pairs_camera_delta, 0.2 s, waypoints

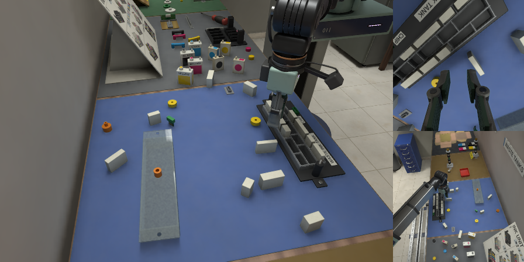R 182 -34 625, 3 75 67, -45 61 -66, 26. Base. Camera 480, -2 -75 -66

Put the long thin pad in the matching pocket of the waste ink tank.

position x=-13 y=+16 z=-14 rotation rx=-0.7 ry=-16.1 rz=-14.1 | base forward=-1 left=+0 turn_left=+0.0
